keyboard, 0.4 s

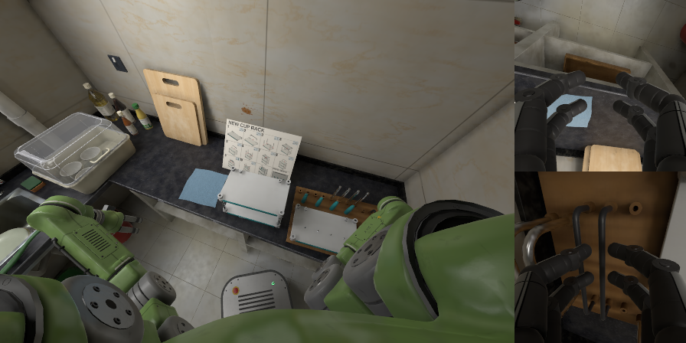R 538 776 206, 32 94 -8, -91 33 26, 17, tips 18 -16 146, 18 16 146, -18 16 146, -18 -16 146. L -487 653 215, 2 97 22, -99 0 10, 32, tips 18 24 147, 18 -24 147, -18 -23 147, -18 24 146. Base. Camera 868, 0 81 58, 100 0 0

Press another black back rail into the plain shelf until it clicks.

R> d2 f7 w1 k1 x1 thumb 0 1 0 middle 0 -1 0 ring 0 1 0 L> x1
